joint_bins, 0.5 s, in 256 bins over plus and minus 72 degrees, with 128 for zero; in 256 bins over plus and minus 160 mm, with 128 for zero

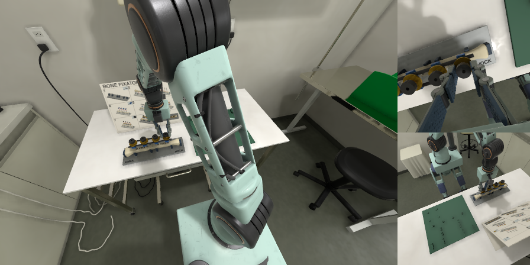R joints -32 24 -13 107 6 50 21, 462 171 898, 0 -1 -100, -8 -100 1, 27. Torso joints 290. Base. Camera -6 115 1422, 62 -16 -76, -26 -97 0

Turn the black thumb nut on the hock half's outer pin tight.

123 129 121 128 132 129 161 45 128 128 128 128
